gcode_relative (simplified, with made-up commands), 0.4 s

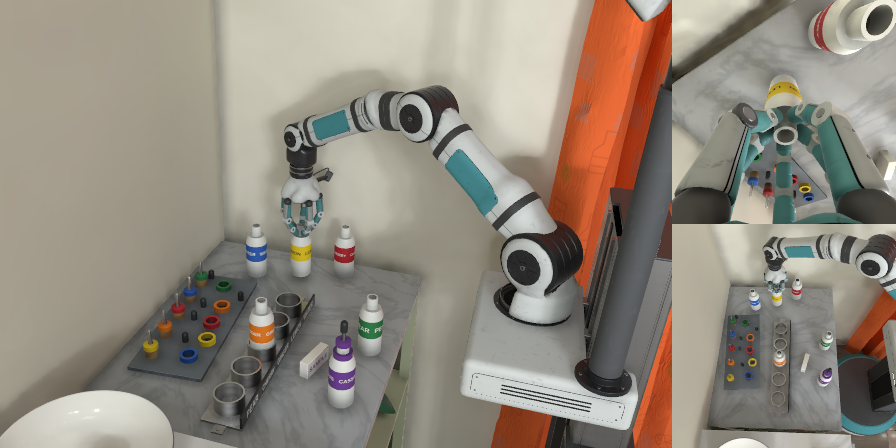R 643 -335 150, 0 0 -100, -14 99 0, 19, tips 0 -16 147, 18 -6 147, 11 15 147, -10 14 147, -15 -5 146. Base. Camera 139 1166 995, 23 -85 -46, -96 -28 4

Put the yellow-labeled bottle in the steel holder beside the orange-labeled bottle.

G91 G1 X-5.1 Y51.2 Z42.3 A0.0 B0.0 C0.0 S4.4
